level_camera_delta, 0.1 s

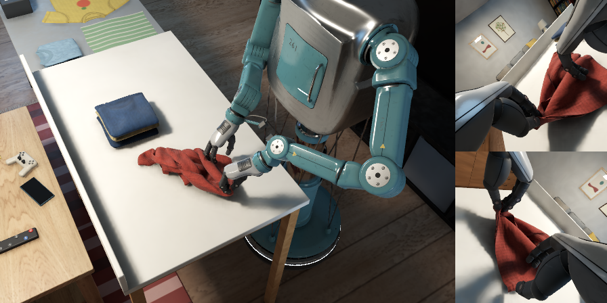R 10 1137 947, 0 100 0, -82 0 -58, 39, tips 15 19 124, 21 74 126, 4 74 126. L 41 1113 802, -17 99 -3, 97 17 18, 0, tips 16 -44 122, 22 -55 125, 5 -54 125. Base. Camera 1171, 2 76 65, 100 -3 0

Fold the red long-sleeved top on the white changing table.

R499509498500500500500t500500500i500500500m500500500 L500500500t504468482i496525487m500512494
